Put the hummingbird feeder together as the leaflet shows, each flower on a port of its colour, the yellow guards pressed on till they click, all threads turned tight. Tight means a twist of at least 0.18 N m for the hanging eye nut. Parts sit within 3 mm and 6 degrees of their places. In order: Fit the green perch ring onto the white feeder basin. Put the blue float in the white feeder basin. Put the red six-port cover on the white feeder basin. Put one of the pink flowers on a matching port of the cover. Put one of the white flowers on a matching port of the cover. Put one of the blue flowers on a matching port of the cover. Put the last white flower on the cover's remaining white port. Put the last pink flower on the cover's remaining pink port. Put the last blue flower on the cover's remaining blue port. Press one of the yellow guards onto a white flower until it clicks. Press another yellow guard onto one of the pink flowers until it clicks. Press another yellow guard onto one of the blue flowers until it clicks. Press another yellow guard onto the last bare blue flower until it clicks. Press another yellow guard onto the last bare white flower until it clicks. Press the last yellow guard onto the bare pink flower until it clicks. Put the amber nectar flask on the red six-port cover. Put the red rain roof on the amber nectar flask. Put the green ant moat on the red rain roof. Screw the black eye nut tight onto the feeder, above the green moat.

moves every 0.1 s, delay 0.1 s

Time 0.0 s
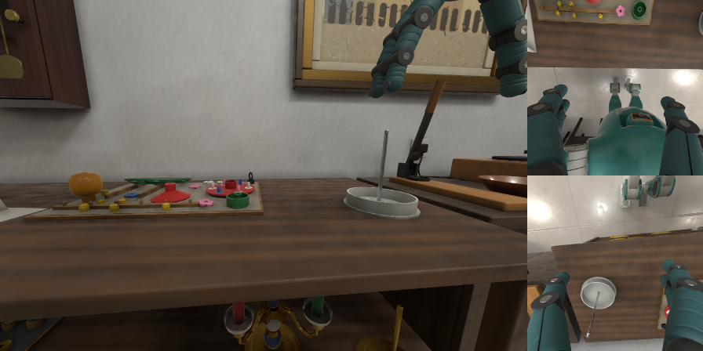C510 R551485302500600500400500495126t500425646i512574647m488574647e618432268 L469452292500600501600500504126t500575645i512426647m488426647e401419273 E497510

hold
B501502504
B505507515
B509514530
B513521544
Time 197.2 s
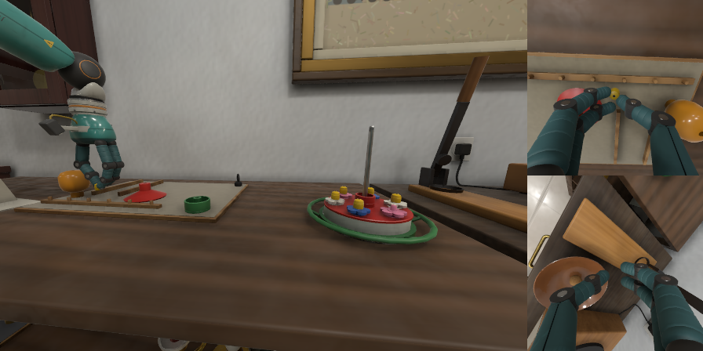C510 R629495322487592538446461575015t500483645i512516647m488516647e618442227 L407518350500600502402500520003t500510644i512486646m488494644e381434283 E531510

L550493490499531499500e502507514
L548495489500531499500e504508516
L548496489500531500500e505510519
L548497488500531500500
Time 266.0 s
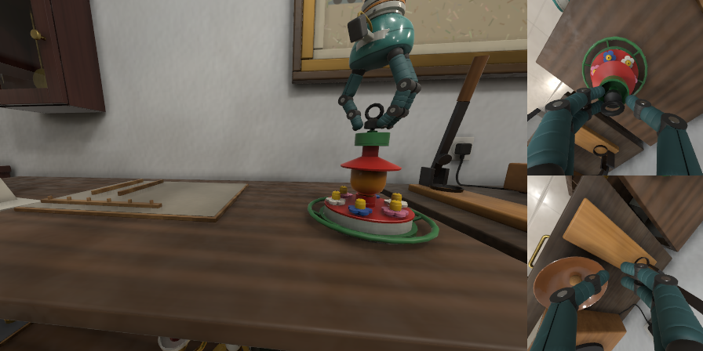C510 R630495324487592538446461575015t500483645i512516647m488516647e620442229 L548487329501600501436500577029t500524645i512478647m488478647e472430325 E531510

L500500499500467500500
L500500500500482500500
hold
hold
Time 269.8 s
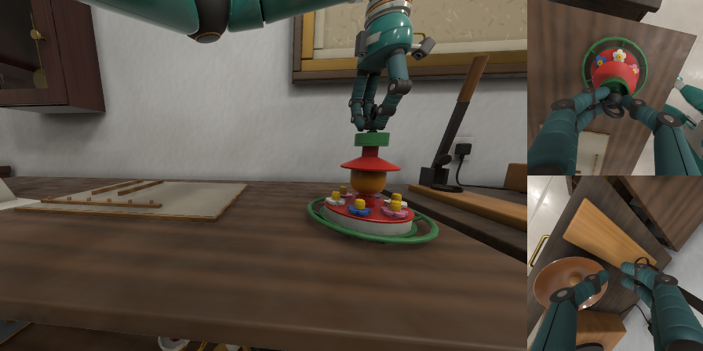C509 R630495324487592538446461575015t500483645i512516647m488516647e620443229 L548488328499600501493501400015t500517644i512484646m488485646e475444330 E531510

L499502500499558500500
L499502500499557500500
L499502500499555500500
L500502500500546500500
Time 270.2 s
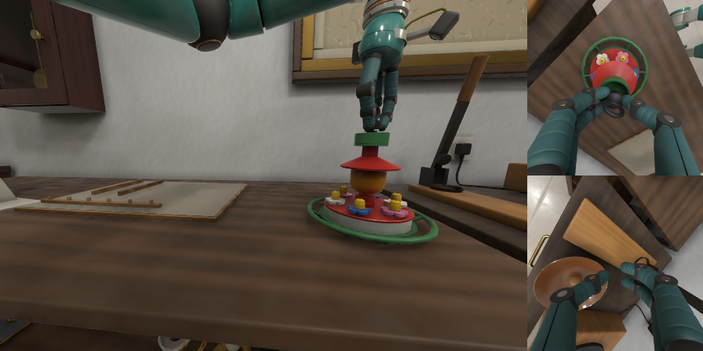C509 R630495324487592538446461575015t500483645i512516647m488516647e620442229 L548488328500600501420500440015t500517644i512484646m488485646e475447331 E531510

L500502500500534500500e501500500
L500501500500518500500
hold
L500502500500501501500
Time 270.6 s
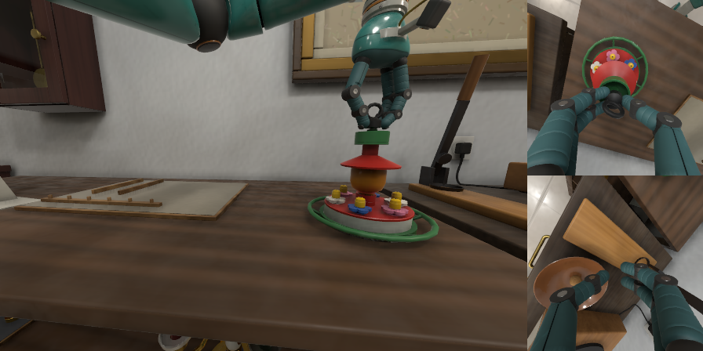C509 R630495324487592538446461575015t500483645i512516647m488516647e620442229 L548488328500600501403501477015t500517645i512485646m488485646e475447332 E531510

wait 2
L500500500t500492497i500506498m500506499
Lt500497499i500502499m500502499
L500499500t500501500i500499500m500499500
L499498500500498500500t500502500i500498500m500498500
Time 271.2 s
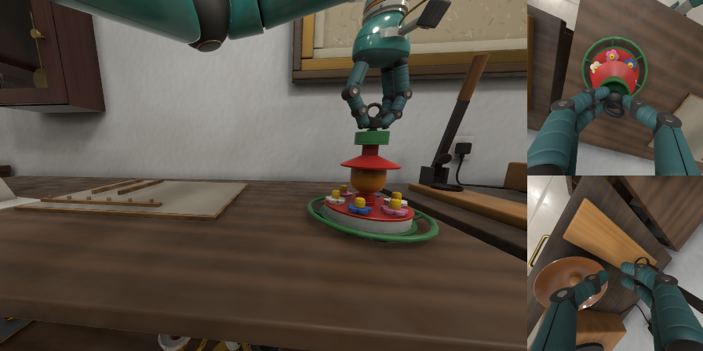C509 R630495324487592538446461575015t500483645i512516647m488516647e620442229 L548488328500600501403500478016t500517645i512484646m488484646e475447331 E531510

L500498499500488500500t500503500i500497500m500497500
L500499499500475500500t500503500i500497500m500497500
L500500499500460500500
L501500499500449500500t500501500
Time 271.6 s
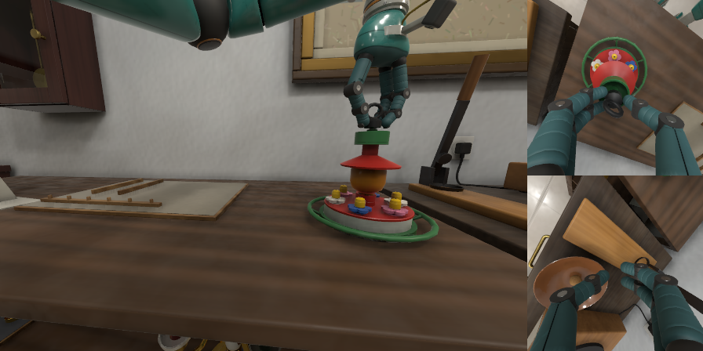C510 R630495324487592538446461575015t500483645i512516647m488516647e620442229 L548487328499600501408500460022t500520645i512481646m488481646e475447331 E531510

L501500499500444500500i500499500
L501500500500443500500t500501500i500499500m500499500
L501500500500442500500i500499500e501492498
L501500500500442500500i500499500m500499500
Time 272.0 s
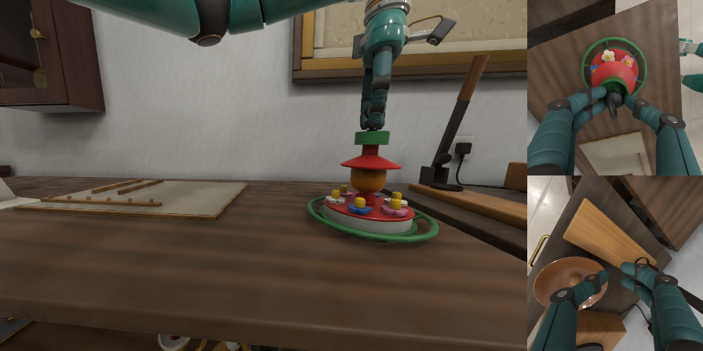C510 R630495324487592538446461575015t500483645i512516647m488516647e620442229 L548487328499600500465500406025t500522645i512479646m488480646e475445331 E531510

L501500500501442500500t500501500i500499500m500499500
L501501501500442501500i500499500m500499500
L502500501500442500500i500499500
L501500501500443500500m500499500
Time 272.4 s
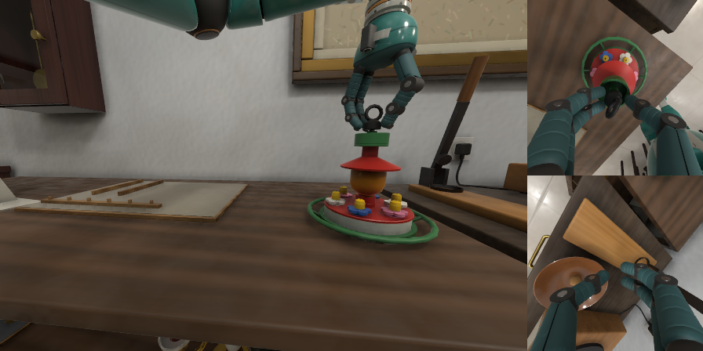C509 R630496324487592538446461575015t500483645i512516647m488516647e620443229 L549488328499600499549500413027t500523645i512478646m488479646e475443330 E531510

L500500501500442501500e499490497
L501500501500442501500t500501500
L500500501501443500500
L500500501501443500500
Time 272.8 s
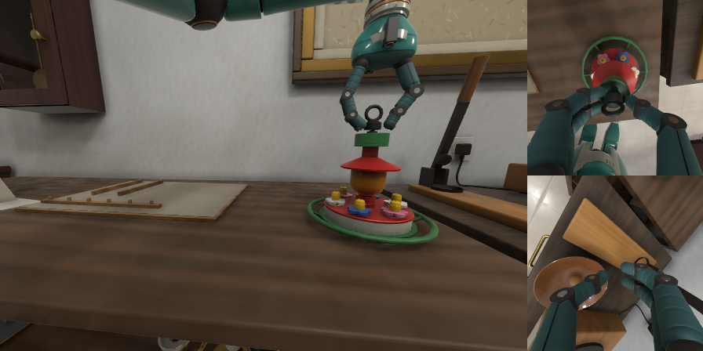C510 R630495324487592538446461575015t500483645i512516647m488516647e620443229 L549488328499600499598500480028t500523645i512478646m488478646e475440329 E531510

L499500501500442500500
L499500501500443500500
L499500501500442501500e498489496
L499500501500442501500
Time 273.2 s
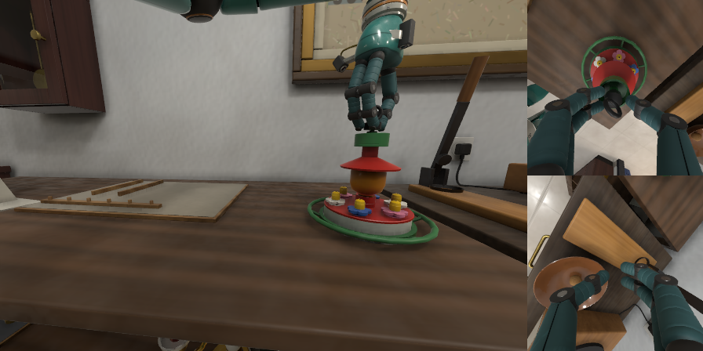C510 R630496324487592538446461575015t500483645i512516647m488516647e620443229 L549488329501600499579500561029t500524645i512478646m488478646e473437328 E531510

L499499500501442500500
L499500500500443500500
L499500500500443500500
L498500500500442501500
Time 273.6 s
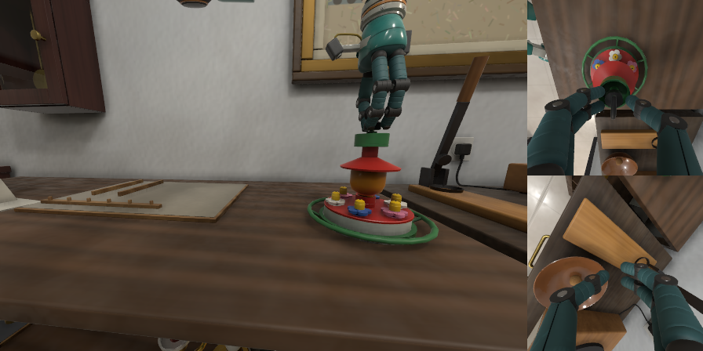C510 R629495322487592538446461575015t500483645i512516647m488516647e618442227 L547487327501600500506500600029t500524645i512478646m488478646e471432325 E531510

L499500499500442501500
L499500499500444500500e500487493
L499500499500454500500
L499500499500467500500
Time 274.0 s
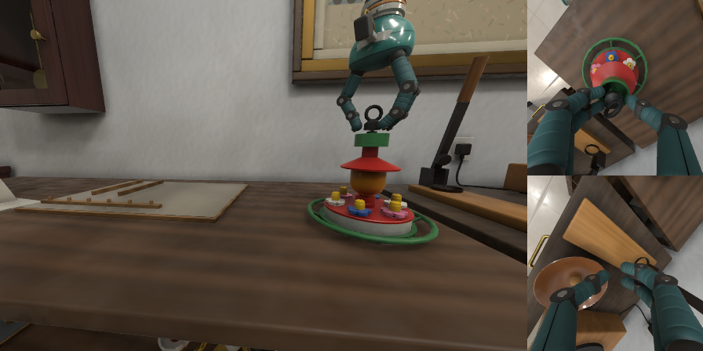C509 R630496324487592538446461575015t500483645i512516647m488516647e620443229 L548488329501600501428500570029t500524645i512478646m488478646e472429325 E531510

L500500500500482501500
hold
L500500500
hold
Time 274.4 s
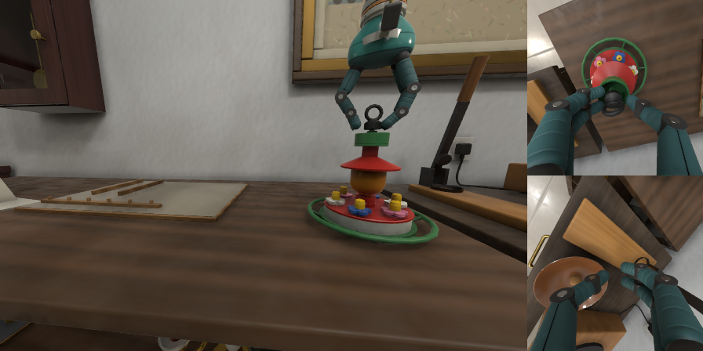C510 R630495324487592538446461575015t500483645i512516647m488516647e620443229 L548488329500600501410500544029t500524645i512478646m488478646e473427323 E531510

Lt500497500i500504500m500503500
Lt500496500m500504500
Li500505500m500504500
L501500500t500496500i500504500m500504500
Lt500501500i500501500m500500501
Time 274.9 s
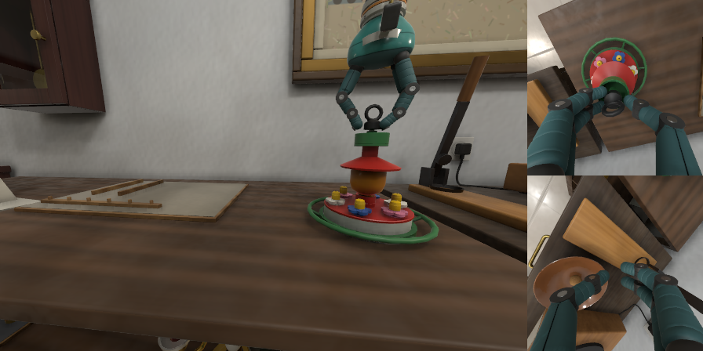C510 R630495324487592538446461575015t500483645i512516647m488516647e620443229 L548488329500600501410500544022t500520645i512481646m488481646e473427323 E531510

Lt500494498i500505498m500505498
Lt500487495i500510496m500510496
Lt500491497i500506498m500506498
Lt500491496i500508497m500507497
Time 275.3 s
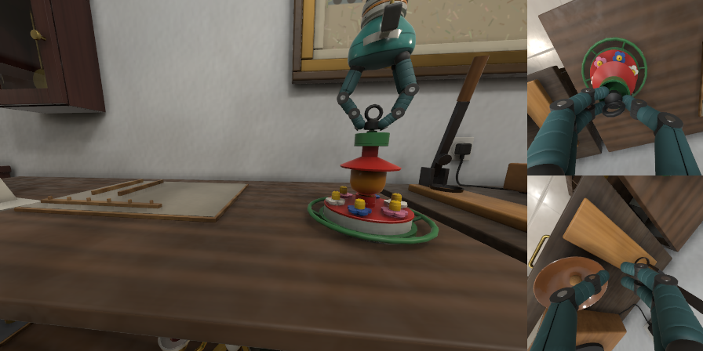C510 R630495324487592538446461575015t500483645i512516647m488516647e620443229 L548488329500600501410500545016t500517644i512484646m488484646e473427323 E531510

Lt500489496i500509497m500508497
L500499500500502499500t500488495i500510497m500509497
L500500501500512499500t500487495i500511496m500510497
L500500501500525500500
L501501501500540500500
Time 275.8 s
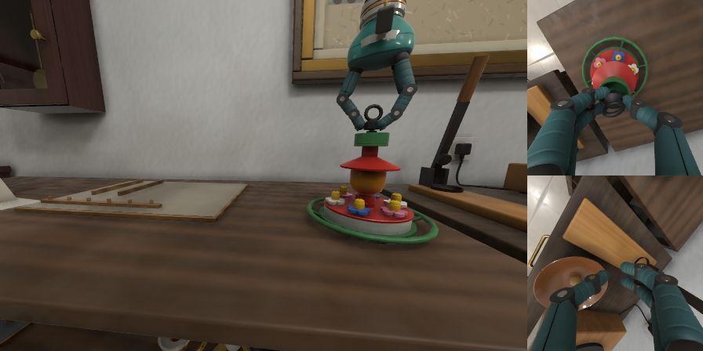C510 R630495324487592538446461575015t500483645i512516647m488516647e620443229 L548488329501600501417501555015t500517644i512484646m488484645e472427324 E531510

L501502501500551500500
L501502501500556500500
L502502501500558500500
L502502500500558500500t500485494i500512496m500511496
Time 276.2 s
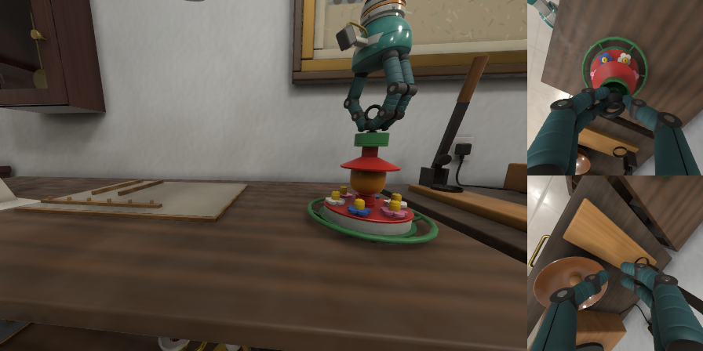C509 R630495324487592538446461575015t500483645i512516647m488516647e620443229 L548488329501600500477500597015t500517644i512485645m488485645e473432326 E531510

L502502500500558499500t500483493i500513495m500512496e502507503
L502502500500558500500
L502502499500557500500t500484493
L502502499500558500500t500485494i500513496m500511496
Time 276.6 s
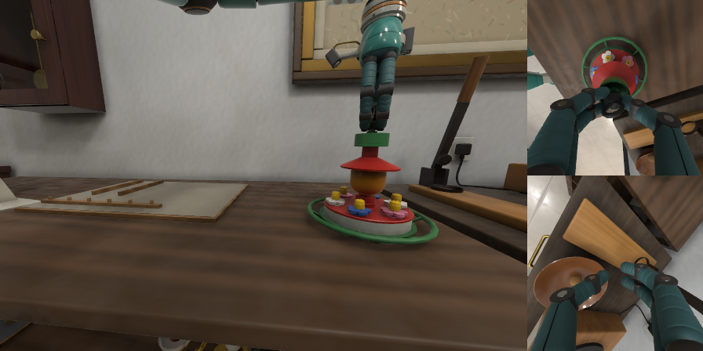C509 R630495324487592538446461575015t500483645i512516647m488516647e620443229 L549488329501600500559500581014t500516644i512484645m488485646e473435328 E531510

L502502499499558499500
L501502499499558499500t500486494i500512496
L501502498500558500500t500487495m500510497e502505501
L501502498500558500500
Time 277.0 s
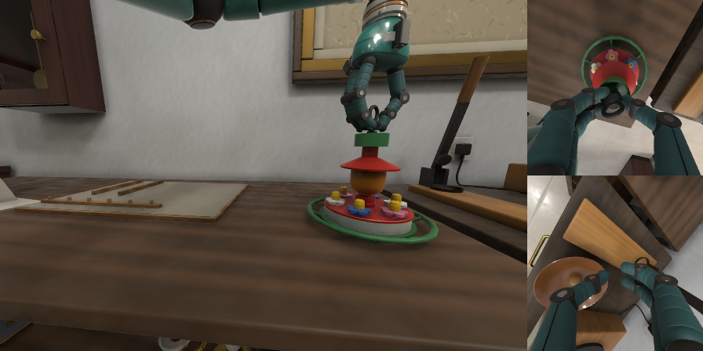C509 R630495324487592538446461575015t500483645i512516647m488516647e620443229 L549489329500600498600500508014t500516644i512484646m488484646e474440329 E531510

L501502498500558499500i500511496
L500502498499558499500t500488495
L500502498500558500500
L500502499500557500500m500509497
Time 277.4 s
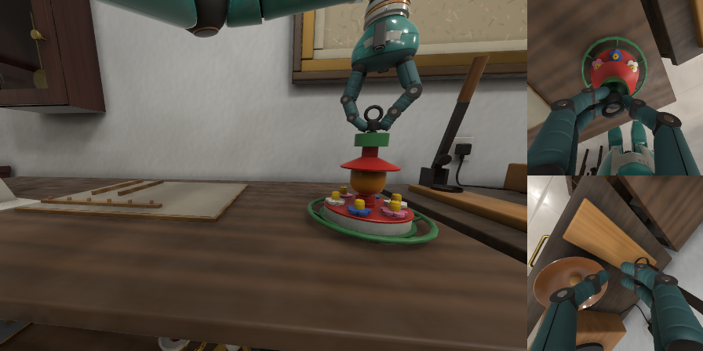C509 R630495324487592538446461575015t500483645i512516647m488516647e620443229 L549489328499600499571500430015t500516644i512484646m488484646e475442330 E531510

L500502499499558500500t500489495i500510497e500504501
L499502499499558500500
L499502499499558499500
L499502500499558499500
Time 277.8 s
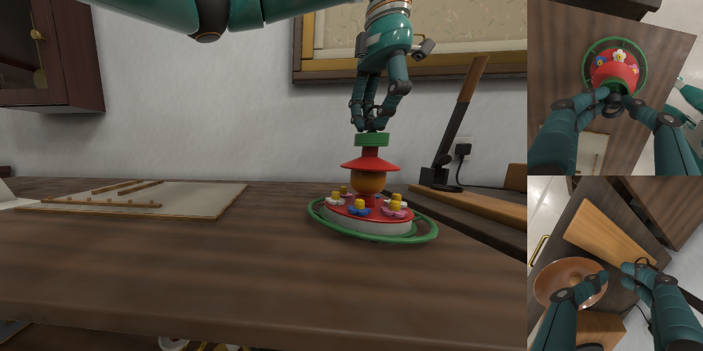C509 R630495324487592538446461575015t500483645i512516647m488516647e620443229 L548489328499600501493501400015t500516644i512484646m488484646e476444330 E531510

L499502500499558500500
L499502500500558500500
L500502500500556500500t500487495e500503501
L500501500500546500500
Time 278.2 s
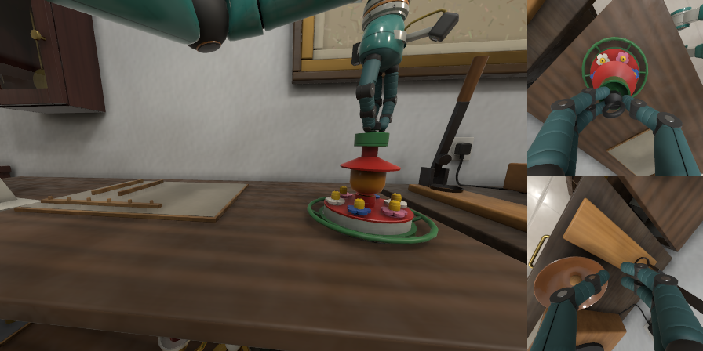C509 R630495324487592538446461575015t500483645i512516647m488516647e620443229 L548489328500600501420501440015t500517644i512485646m488485646e475448331 E531510

L500501500500533501500
L500502500499518501500
L500501500
hold
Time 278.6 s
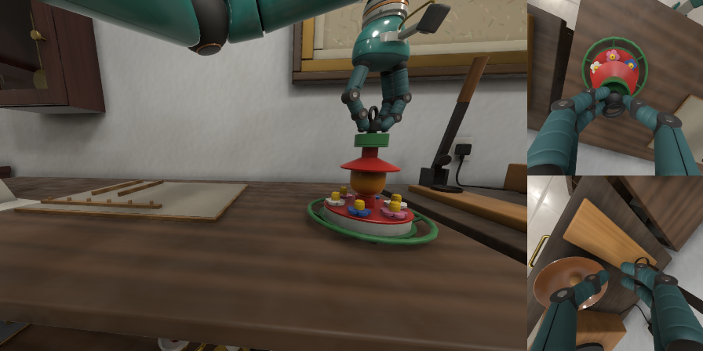C510 R629495322487592538446461575015t500483645i512516647m488516647e618442227 L546488327500600501402500478015t500517644i512485646m488485646e473448330 E531510

hold
Lt500494498i500505499m500504499
L500499500t500499500i500501500m500501500
Lt500501500i500499500m500498500
L500498500500498500500t500502500i500497500m500497500
L499498500500488500500t500503500i500497500m500496500
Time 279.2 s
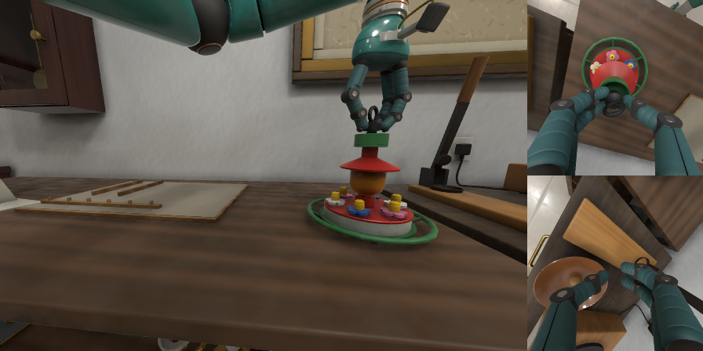C510 R629495322487592538446461575015t500483645i512516647m488516647e618442227 L546488327500600501403500477018t500519645i512483646m488483646e474448330 E531510

L500499500501475500500i500497500
L500500499501460500500t500501499
L501500499500449500500
L501500499500444500500t500501500i500498500m500499500e499493498
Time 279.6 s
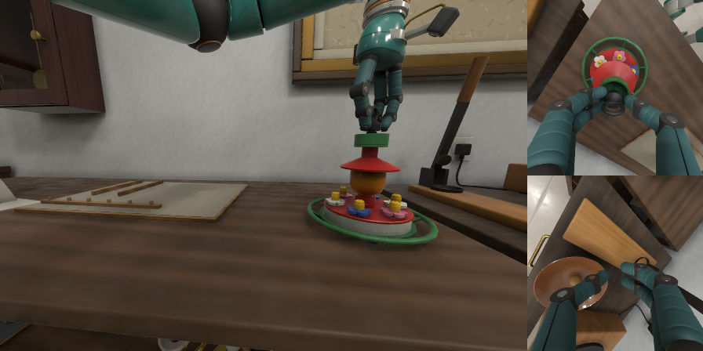C510 R629495322487592538446461575015t500483645i512516647m488516647e618442227 L546488326500600501422500437024t500521645i512480646m488480646e474447330 E531510

L501500499500443500500t500502501i500498500m500498500
L501500500500442500500i500498500
L501500500500442500500
L501500500500442501500t500501500
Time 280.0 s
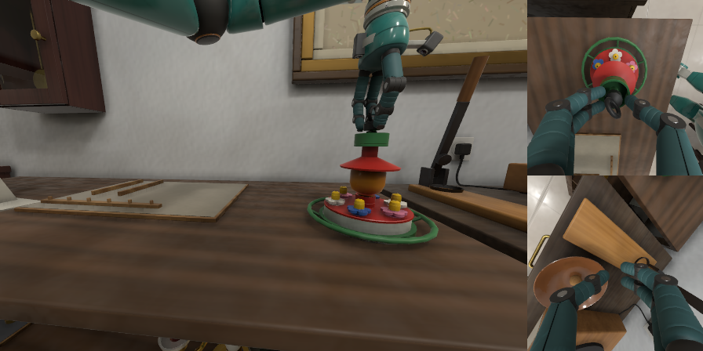C509 R630495324487592538446461575015t500483645i512516647m488516647e620443229 L548488328499600500497500400027t500523645i512478646m488478646e475445331 E531510

L502500501500442501500e500492497
L502500501500442500500
L501500501501443500500
L500500501501443500500
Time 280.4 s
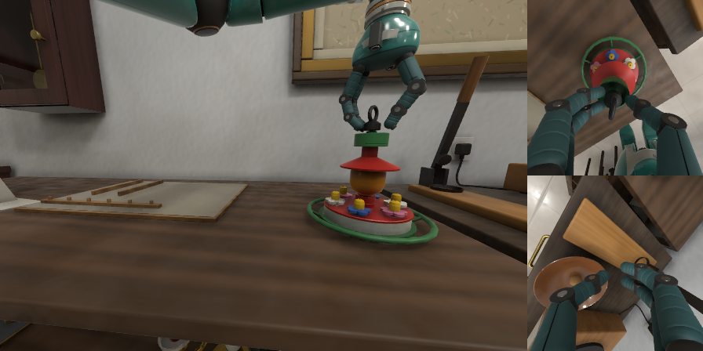C509 R630495324487592538446461575015t500483645i512516647m488516647e620443229 L549488328499600499574500433028t500523645i512478646m488478646e475442330 E531510

L500500501500443500500
L500500501500442500500
L500500501500442501500e498491497
L500500501500443501500
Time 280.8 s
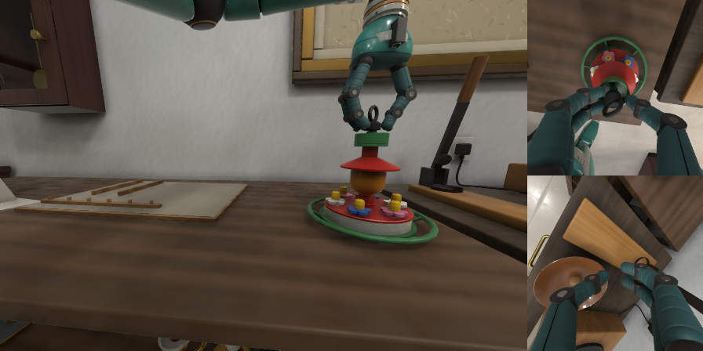C510 R630496324487592538446461575015t500483645i512516647m488516647e620443229 L549488329500600499599500512028t500523645i512478646m488478646e475440329 E531510

L499500501501442500500
L499500501501442500500
L499500501500443500500
L499500501500442500500e498489496
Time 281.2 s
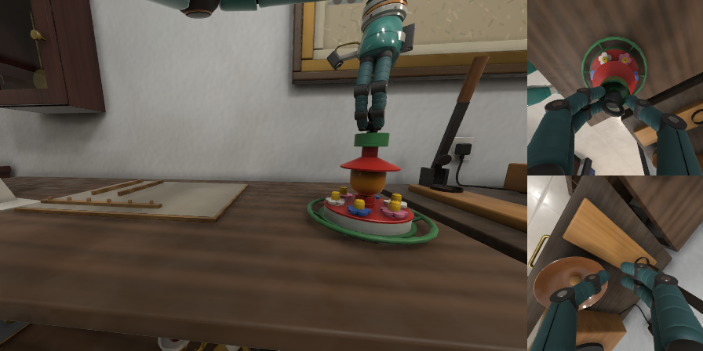C510 R630496324487592538446461575015t500483645i512516647m488516647e620443229 L549488329501600500556500583028t500523645i512478646m488478646e473437328 E531510

L498500500500442501500
L498500499500442501500
L499501499500443500500
L499500500501442500500
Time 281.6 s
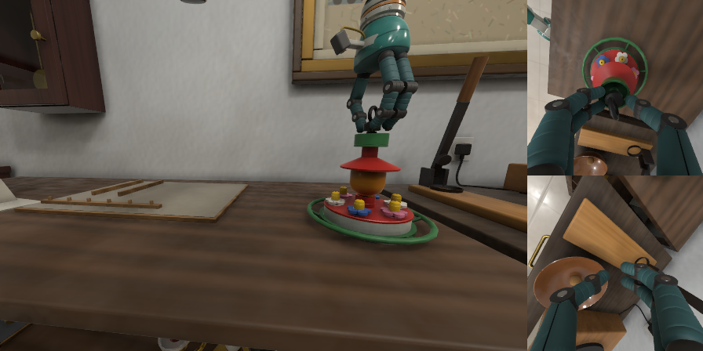C510 R629495322487592538446461575015t500483645i512516647m488516647e618442227 L547488327501600500473500596028t500523645i512478646m488478646e471432325 E531510

L499500500500444500500e500488494
L500500499500454500500
L499500499500467501500
L499500499500483501500
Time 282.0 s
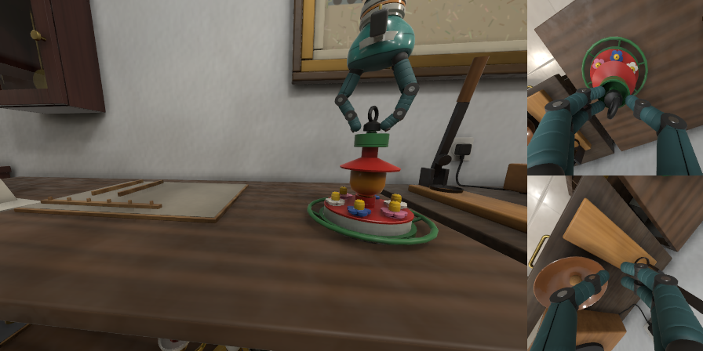C510 R629495322487592538446461575015t500483645i512516647m488516647e618442227 L546488327501600501415500553028t500523645i512478646m488478646e471427323 E531510

L500500500500494500500
hold
hold
Lt500497500i500503500m500503500
Lt500496500i500504500m500504500
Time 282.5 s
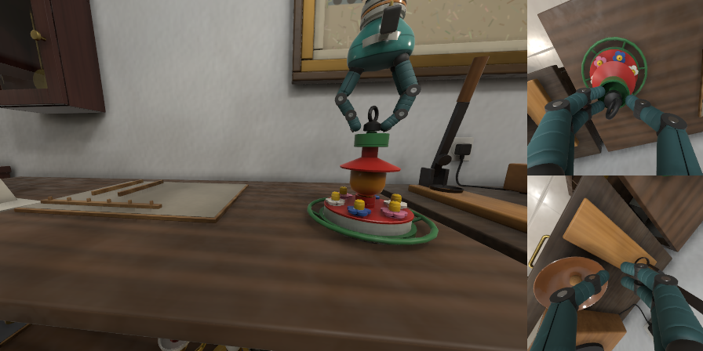C510 R629495322487592538446461575015t500483645i512516647m488516647e618442227 L546488327500600501410500544028t500523645i512478646m488478646e471427322 E531510

Lt500496500i500504500
Lt500496500i500504500m500504500
Lt500497499i500502499m500502499
Lt500490496i500508497m500507497
Lt500485493i500512495m500512495
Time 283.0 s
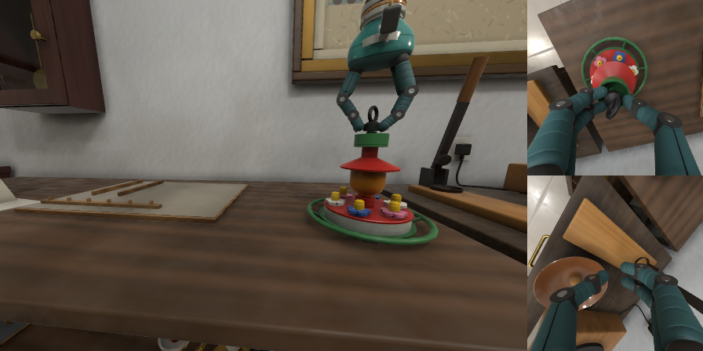C510 R629495322487592538446461575015t500483645i512516647m488516647e618442227 L546488327501600501410500544019t500518645i512482646m488482646e471427322 E531510

Lt500486494i500511496m500511496
Lt500486494i500512496m500511496
Lt500485494i500512496m500512496
L500499500500502500500
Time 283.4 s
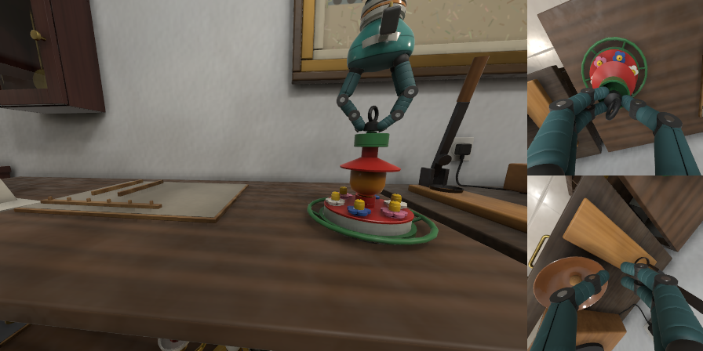C510 R629495322487592538446461575015t500483645i512516647m488516647e618442227 L546488327500600501410500544015t500516644i512484645m488484645e471427322 E531510

L501499500500512500500t500484493i500513496
L501499501500525500500m500512496
L501500501500540500500
L500501501500551499500
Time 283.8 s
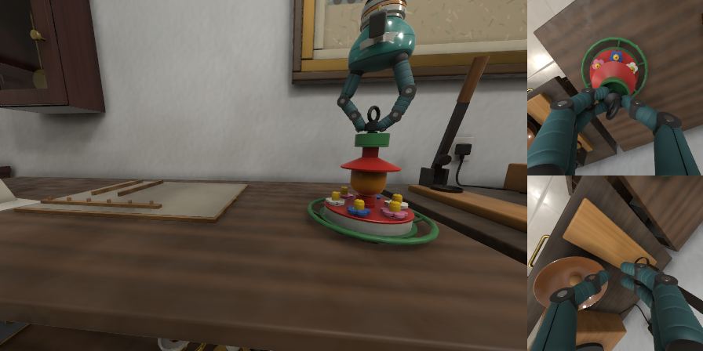C510 R629495322487592538446461575015t500483645i512516647m488516647e618442227 L547488327501600501425500566015t500516644i512484646m488484645e471428323 E531510

L501502501500556499500t500485494i500512496m500511496
L501502501500558500500
L501502500500558500500e503508503
L502502500500558500500
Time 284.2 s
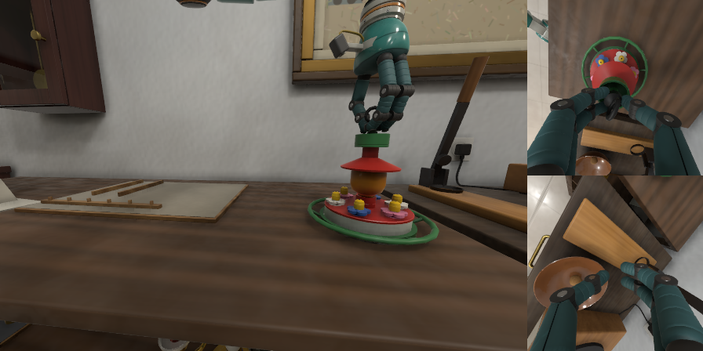C510 R629495322487592538446461575015t500483645i512516647m488516647e618442227 L547488328501600500499500600014t500516644i512484646m488484645e471433325 E531510

L501502500500558500500
L501502499500558500500
L501502499500558500500
L501502499500558500500
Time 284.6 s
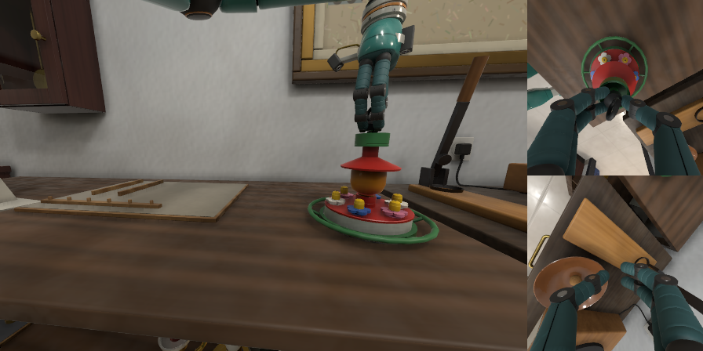C509 R630495324487592538446461575015t500483645i512516647m488516647e620443229 L549489329501600499575500566014t500516644i512484646m488484645e474437328 E531510

L501502499500558500500e502505501
L500502499500557500500
L500502498499557500500
L500502499499557500500
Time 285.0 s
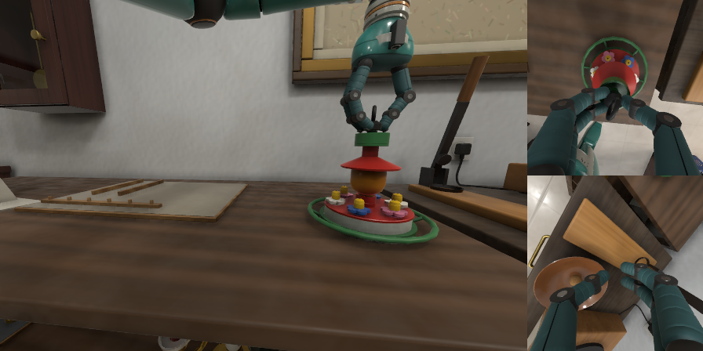C509 R630495324487592538446461575015t500483645i512516647m488516647e620443229 L549489329500600499599500486014t500516644i512484646m488484645e475440329 E531510

L500501499499558499500
L499501499500558499500
L499502499500558500500t500486494i500511496m500510497e499503501
L499502499500558500500
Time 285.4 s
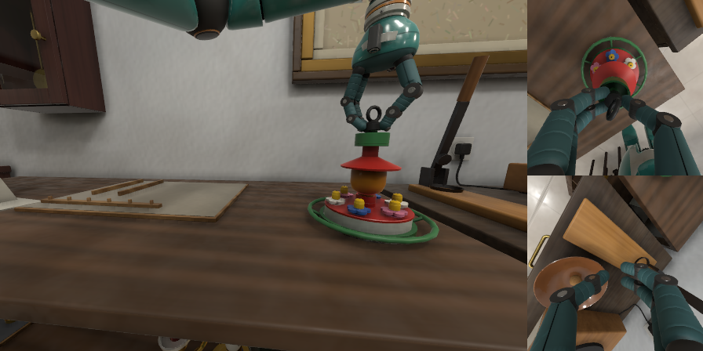C509 R630495324487592538446461575015t500483645i512516647m488516647e620443229 L549489328499600500555500416014t500516644i512484646m488484645e475443330 E531510

L498501499499558500500
L498501500499558500500
L499502500500558500500t500487494i500510496
L498501501500558500500
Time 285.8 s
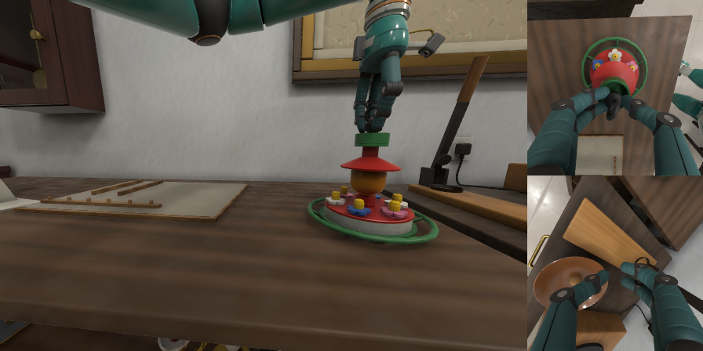C510 R630496324487592538446461575015t500483645i512516647m488516647e620443229 L548489328499600501472500404015t500516644i512484646m488484645e475445331 E531510

L498501501499558500500
L499501501499556500500e499502501
L499501501500545500500
L499501501500533500500
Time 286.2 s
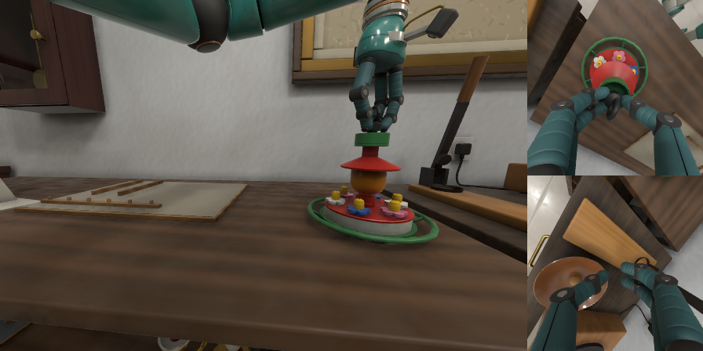C510 R630496324487592538446461575015t500483645i512516647m488516647e620443229 L548489328500600501410500456015t500516644i512484645m488484645e475448331 E531510

L500501501500518500500
hold
L500501500500501501500
Lt500486494i500511496m500511496
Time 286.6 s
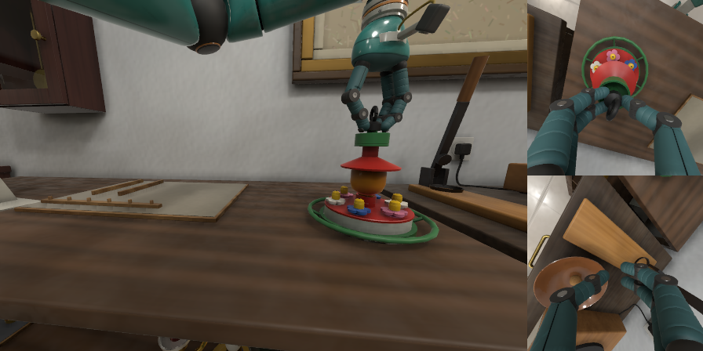C509 R630495324487592538446461575015t500483645i512516647m488516647e620443229 L548489328500600502403501478015t500516644i512484645m488484645e475448332 E531510

hold
Lt500489495i500509497m500508497
L500500501t500496499i500503499m500503499
L500499501t500501500i500499500m500499500
Lt500502500i500498500m500498500
L500498501500498500500t500503500i500497500m500497500
L500498500500488500500m500497500
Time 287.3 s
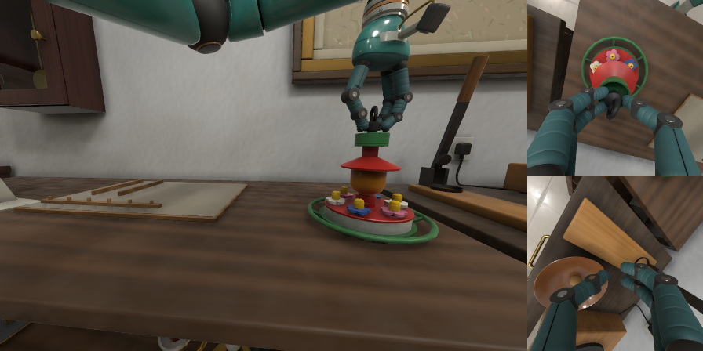C509 R630495324487592538446461575015t500483645i512516647m488516647e620443229 L548489328500600501403500478018t500518645i512483646m488483646e475448332 E531510

L500499500500475500500i500498500
L500500499500461500500
L501500499500450500500
L501500499500445500500t500502500i500499500m500499500
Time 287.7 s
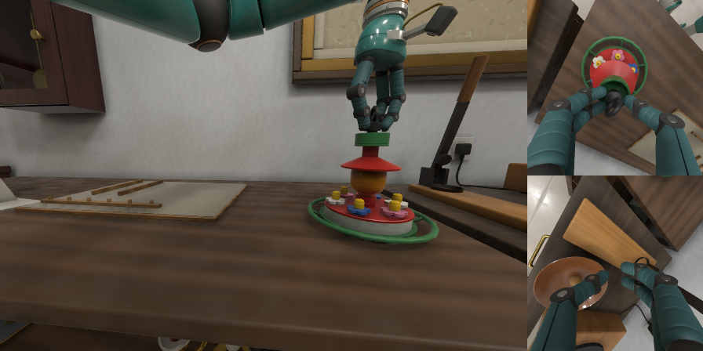C510 R630495324487592538446461575015t500483645i512516647m488516647e620443229 L548488328499600501416500446023t500520645i512480646m488480646e475447331 E531510

L501500499500444500500i500498501m500498501
L501499500500443500500t500503501e499492498
L502499500501443500500
L501500500501444501500i500499500m500499500
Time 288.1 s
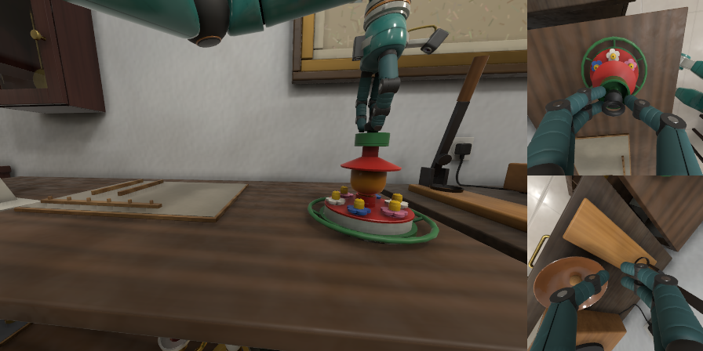C510 R630495324487592538446461575015t500483645i512516647m488516647e620442229 L548488328499600500484500401026t500522645i512479646m488479646e475445331 E531510

L501501500500443500500
L501500501500443500500
L501500501500444500500
L501500501500444500500e500490497
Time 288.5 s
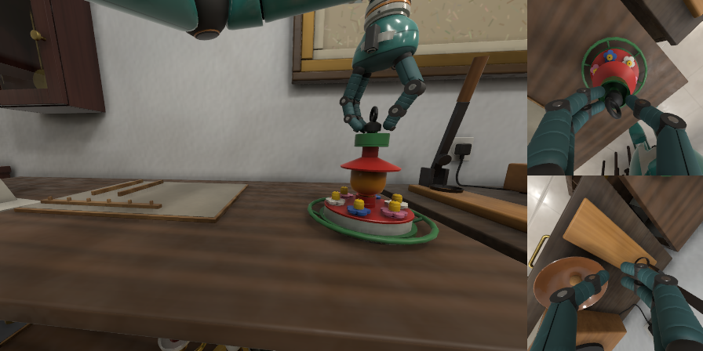C510 R629495322487592538446461575015t500483645i512516647m488516647e618442227 L547488327499600499563500422028t500523646i512478646m488478646e474442328 E531510

L501500501500443500500
L500500501500443501500
L500500501500444501500
L499500501501444500500
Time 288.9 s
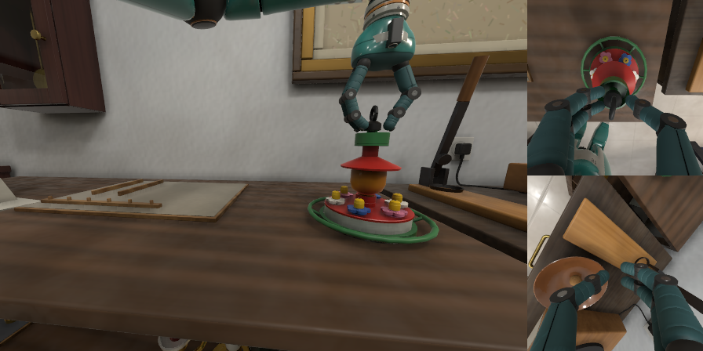C509 R630495324487592538446461575015t500483645i512516647m488516647e620442229 L549488329500600499600500496029t500523646i512478646m488478646e475440329 E531510

L499500501501444500500
L499500501500443500500
L499500501500443501500e498489496
L499500501500444501500
